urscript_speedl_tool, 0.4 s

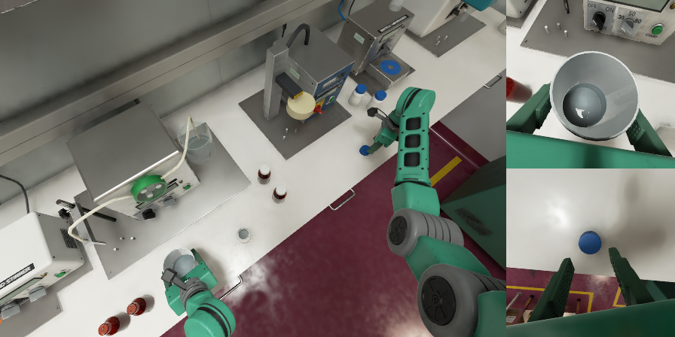R 453 762 418, 0 100 0, 55 0 84, 54. L -207 708 5, -51 72 48, 77 13 62, 81. Base. Camera 821, 0 92 39, 100 0 0

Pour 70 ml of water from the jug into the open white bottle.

speedl(in_tool([0.000, 0.000, 0.000, 0.00, 0.00, 0.00]), a=5) # right
rq_move(124) # right
speedl(in_tool([-0.021, 0.114, -0.074, -0.15, -0.10, 0.62]), a=5) # left
rq_move(83) # left
set_base([0.000, 0.000, 0.000])
